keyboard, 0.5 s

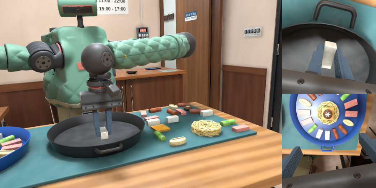R -522 22 608, 0 100 0, -81 0 -58, 110. L -121 240 610, -1 100 0, -94 -1 -35, 21. Base. Camera 313, -1 22 98, 100 5 0

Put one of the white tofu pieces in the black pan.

L> a1 f36 x2
